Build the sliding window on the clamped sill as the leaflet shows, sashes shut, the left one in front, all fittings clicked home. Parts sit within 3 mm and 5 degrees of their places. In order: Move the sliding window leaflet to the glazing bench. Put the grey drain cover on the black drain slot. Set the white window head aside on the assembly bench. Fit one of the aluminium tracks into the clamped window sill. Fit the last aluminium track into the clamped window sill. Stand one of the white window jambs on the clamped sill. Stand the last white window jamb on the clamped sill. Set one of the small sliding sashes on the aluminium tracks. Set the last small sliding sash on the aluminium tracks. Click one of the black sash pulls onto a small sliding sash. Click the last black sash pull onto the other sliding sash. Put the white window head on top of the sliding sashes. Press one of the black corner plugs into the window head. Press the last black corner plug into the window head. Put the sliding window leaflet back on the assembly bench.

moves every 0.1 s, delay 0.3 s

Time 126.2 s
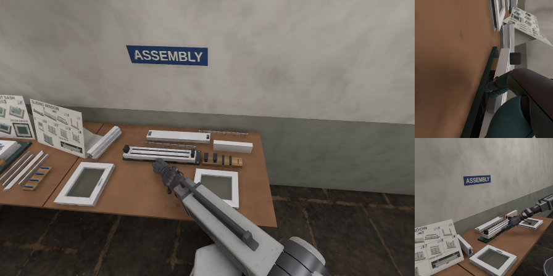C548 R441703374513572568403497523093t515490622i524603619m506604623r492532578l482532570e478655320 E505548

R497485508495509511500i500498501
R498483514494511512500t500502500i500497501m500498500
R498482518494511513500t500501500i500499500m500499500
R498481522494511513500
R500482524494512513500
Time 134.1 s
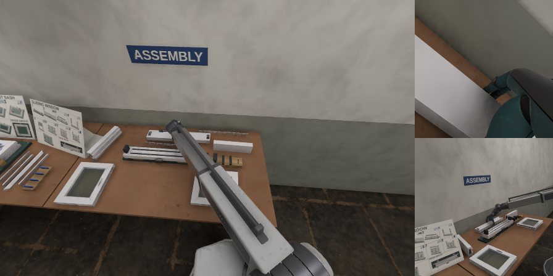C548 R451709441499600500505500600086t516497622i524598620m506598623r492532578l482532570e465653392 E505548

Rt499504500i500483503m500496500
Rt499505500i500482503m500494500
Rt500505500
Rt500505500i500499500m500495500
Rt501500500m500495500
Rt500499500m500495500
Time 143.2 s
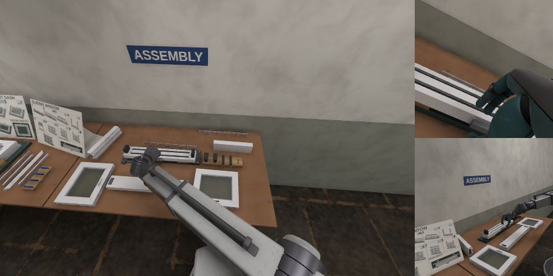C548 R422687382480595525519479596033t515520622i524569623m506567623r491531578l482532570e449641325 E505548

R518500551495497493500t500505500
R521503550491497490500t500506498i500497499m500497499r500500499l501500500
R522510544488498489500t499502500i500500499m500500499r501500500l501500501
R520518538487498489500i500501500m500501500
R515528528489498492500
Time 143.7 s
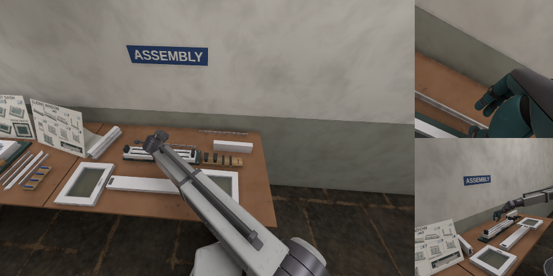C548 R430685410484596521515481597022t516528622i524565623m506565623r491531578l482532570e454639351 E505548

R511535518492498495500r500500499
R506531509495499497500r499500499
R503522504
R501510501
R501503500
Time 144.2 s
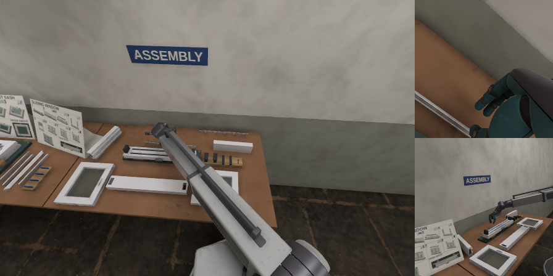C548 R438700425499600501509499600021t515530622i524565623m506565623r492531578l482532571e454643376 E505548

hold
hold
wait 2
R501504500500499500500
R501509500
R500511500
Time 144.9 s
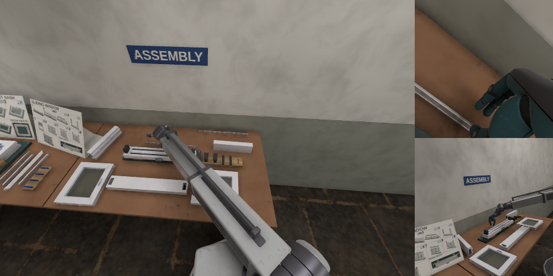C548 R438704425499600500509500600021t515530622i524565623m506565623r491531578l482532571e454648377 E505548

R500512500
R501511500
R501509501
R501507501
R501505500
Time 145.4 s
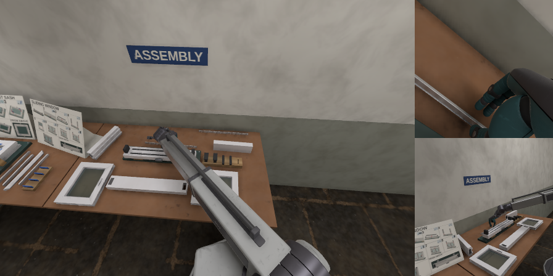C548 R438709425500600500508500600021t515530622i524565623m506565623r491531578l482532571e454652377 E505548

R501503500
hold
hold
R501499501
R501496501t501500500
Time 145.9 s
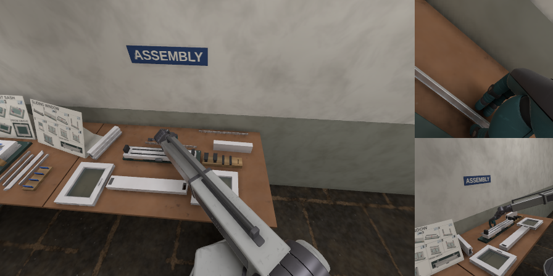C548 R438712425499600500508500600020t515530622i524565623m506565623r491531578l482532571e454655378 E505548

hold
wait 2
R501499500t500504500i500497500m500496500
Rt500505500i500495500m500495500
Ri500495499m500495500
Rt499504500i500495499m500495500
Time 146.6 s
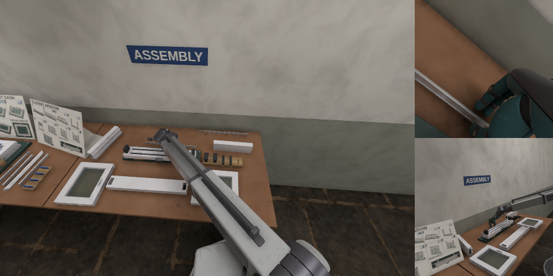C548 R438711425500600500508500600020t515530622i524565623m506565623r491531578l482532571e454654378 E505548

Rt499504500m500495500
Rt500504500i500499500m500495500
Rt500505500m500495500
Rt500500499i500499500m500499500
Rt500500499i500496499
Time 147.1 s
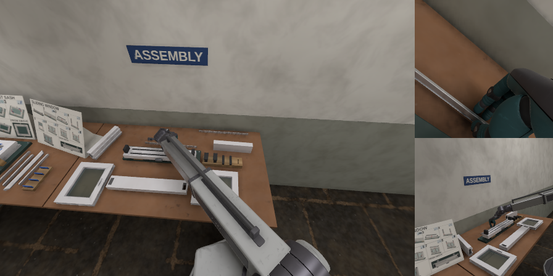C548 R438711425500600500508500600007t515536622i524559622m506558623r491531578l482532571e454654377 E505548

Ri500495499m500500499
Ri500496499
Rt500502499i499500500m500498499
Rt501507498i499499500m500496499r500499497l501500498
Rt501509497i499498499m500495498r500499496l501499497
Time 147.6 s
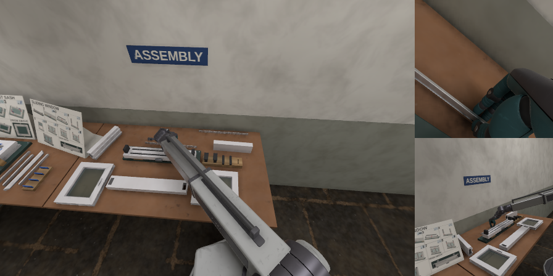C548 R438711425500600500508500600005t515536622i524556621m506556623r491531578l482532571e454654377 E505548

Rr500499496l502499496
Rt501507498r500499496l502499496
Rr500499496l502500496
Rr500499496l501500497
Rt500506498r500499496l501500497
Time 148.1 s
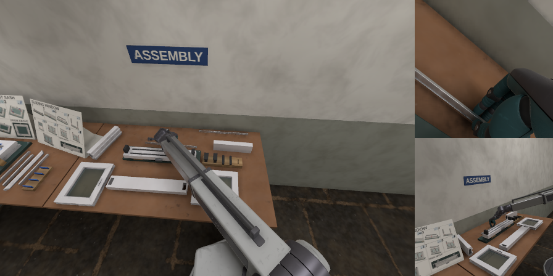C548 R438711425500600500508500600003t515538622i523556621m507555623r491531576l482531568e454654377 E505548

R501497501r500499496
R501492501
R501486500r500500496l500501499
R500483499501499500500
R498479496502499500500
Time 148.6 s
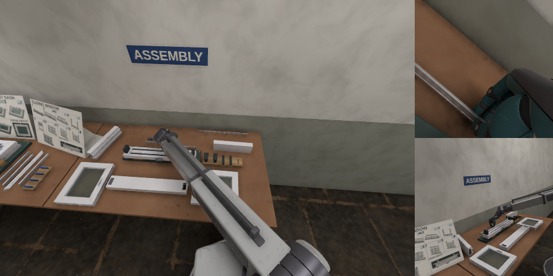C548 R438710425500600500508500600003t515538622i523556621m507555623r492529571l483530562e454654377 E505548

R496474491503498499500
R492470483506499498500r500500497l501500500
R486470475511501498500
R484471470511502499500
R486474466507501500500
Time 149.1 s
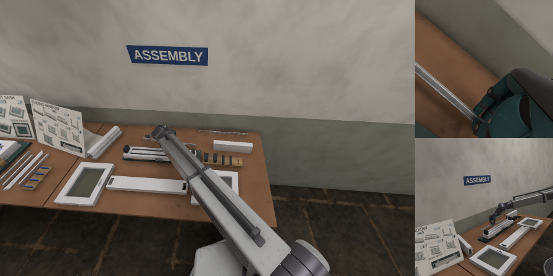C548 R437700423500600503506497600003t515538622i523556621m507555623r492529568l483531560e454645374 E505548

R490482466503499501500
R494491470
R497499478499498500500
R498506488
R500508496
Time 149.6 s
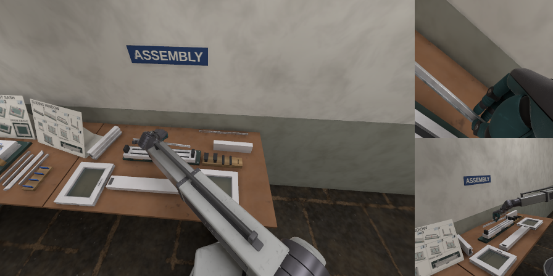C548 R430686407501598518507482598003t515538622i523556621m507555623r492529567l483531559e448637353 E505548

hold
R501501500
hold
hold
R502507503500498500500
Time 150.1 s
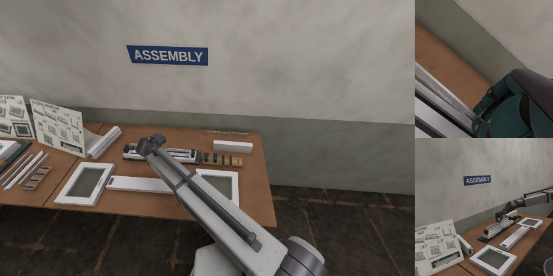C548 R429687400501598518506482598003t515538622i523556621m507555623r492529567l483531559e448638347 E505548

R502514504500497499500
R502514504500497498500
R502511503
R502508501500499500500
R501505499
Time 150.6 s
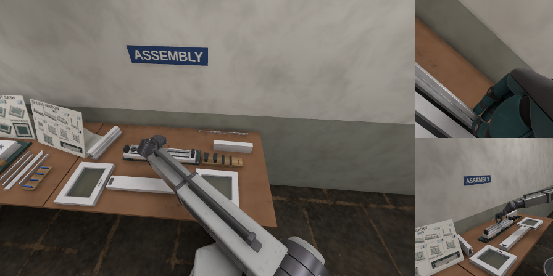C548 R429691401501598517503482598003t515538622i523556621m507555623r492529567l483531559e449641347 E505548

R500502498
R500501498
R500501498499500500500
R500501499498500500500
R500500501497500500500
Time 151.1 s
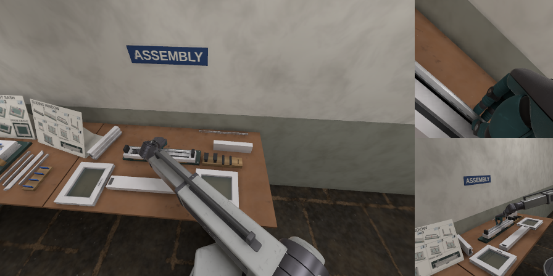C548 R429695401502598518501482598003t515538622i523556621m507555623r492529567l483531559e449645347 E505548

R500500502495500501500t499504498m499494497
R500500503492500501500
R499499503491500501500
R499499503492500501500
R500499503494500500500
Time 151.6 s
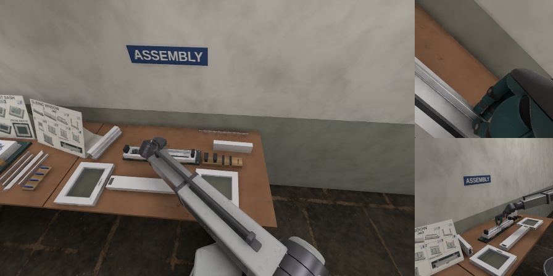C548 R429695400502599513501487599003t515539621i524557621m507556623r492529567l483531559e449643349 E505548

hold
R501499501499500500500
Rt501507498i500498500m500497499
hold
R500500501t500505499i500499500r500500499
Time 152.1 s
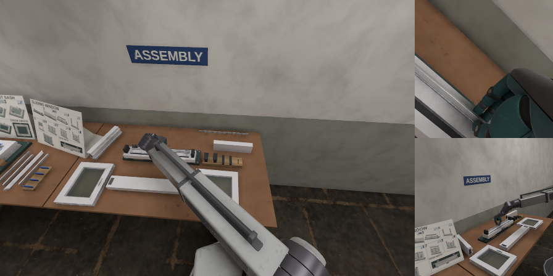C548 R428695401501600501501499600003t514537621i523556621m506555622r492529567l483531559e448640355 E505548

Rt500501500m500499500
Rt500499500i500500499m500500499r499500500l499500500
Ri500501500r499500500l499500500
Rt500499500i500502500m500501500r500500499l501500500
Rt500499499m500502500r501500500l501500500
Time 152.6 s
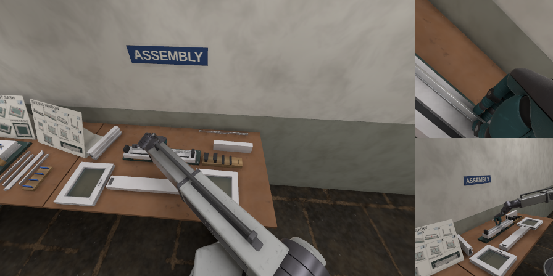C548 R428695401501600501501499600004t514537622i524556621m507555623r492529567l483531559e448640355 E505548

Rt500497499i500503500m500504500
Rt501495500i500505501m500506500r500500502l500500502
Ri500507501m500507500r499500504l500500506
Ri500506501r499500505l500501505
Rm500503500r500500505l500501507
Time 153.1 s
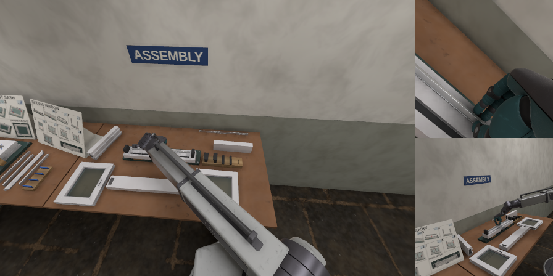C548 R428695401501600501501499600008t514535621i524558621m507557622r492529567l483531559e448640355 E505548

Rr500501503l500501506
Ri500499500r500501503
Ri500499500r500501502l500501503
Rr500501502l500501502
Rl500501502
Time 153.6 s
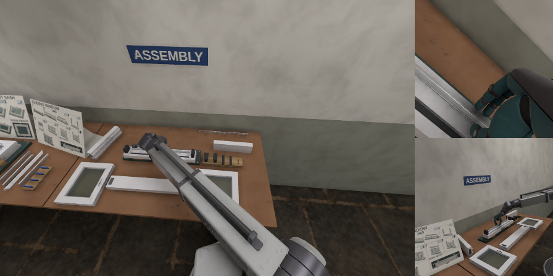C548 R428695401501600501501499600020t515530622i524565623m507564622r492529574l482531567e448640355 E505548

hold
R501499500
R502493499
R502488497
R502489492
R502494488
R502500490
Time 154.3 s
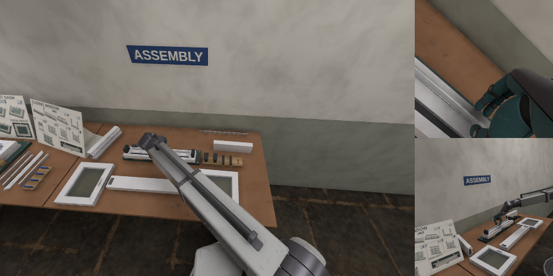C548 R428693401501600501501499600019t515530622i524565623m507565622r492531578l482533570e448639355 E505548

R502505494
R503506498
R504505500
R504505501
R503508500m500501501
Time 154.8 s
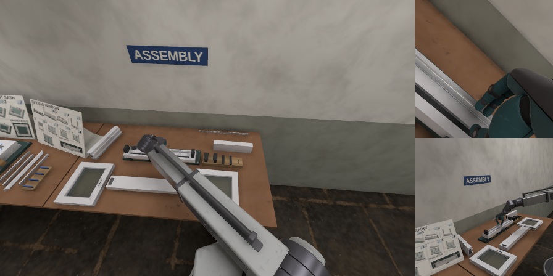C548 R429692396501600501501499600019t515530622i524565623m507565622r492531578l482533570e449638350 E505548

R502511500i500501500m499501501
R502513500
R502514500498500500500m499502502
R502512500i500501501
R503507500m499503503
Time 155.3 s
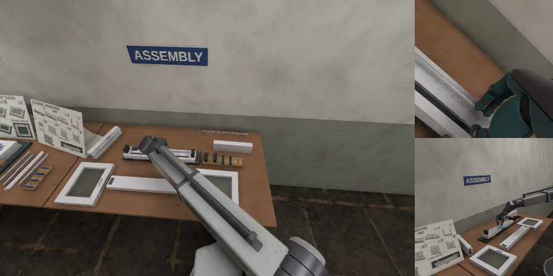C548 R429694397501600502501498600019t515530622i524564623m507564622r492531578l482533570e449639350 E505548

R503501500
R503494500i501502500
R503487500m500504502
R502483500m501501500
R501485500m501499499
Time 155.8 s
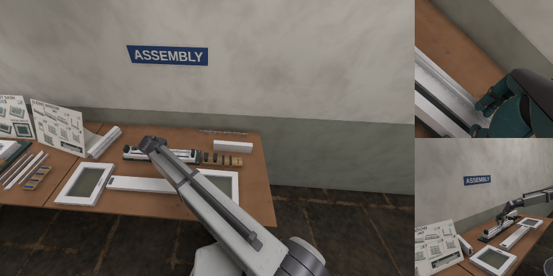C548 R430693396501600501501499600020t515530622i524565623m506564623r492531578l482533570e450639350 E505548

Ri499500500
R501498501m500499499
hold
hold
R504506500
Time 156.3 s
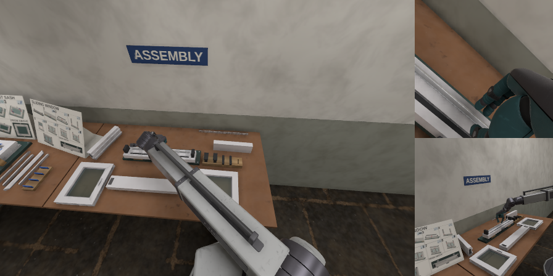C548 R430687396501600500501500600020t515530622i523566623m506565623r492531578l482533570e450633350 E505548

R506512500
R505513501
R502511501
R499506501
R496502501
R496502501
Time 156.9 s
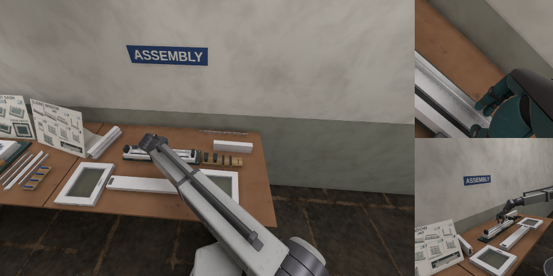C548 R431691396501600500501500600020t515530622i523566623m506565623r492531578l482533570e452636350 E505548

R497504501
R499505501
R500508500
R500510500
R500513500
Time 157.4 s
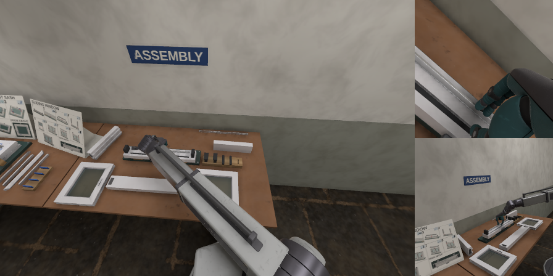C548 R430693396501600500501500600020t515530622i523566623m506565623r492531578l482533570e450638350 E505548

hold
R500512499i501500499m501503503
Rm501504504
Ri501501499
R500512498m500505505
